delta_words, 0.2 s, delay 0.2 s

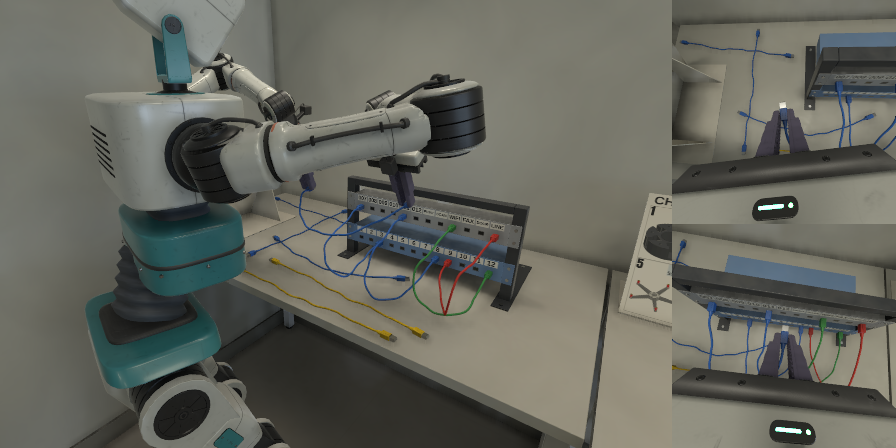R 175 285 891, 30 87 40, 80 0 -60, 13. L -80 290 1057, 22 87 45, 90 0 -44, 13. Base. Camera 530, 0 36 93, 100 0 0

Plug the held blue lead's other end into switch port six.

R right 3 down 35 away 4 close 13 L right 0 close 13
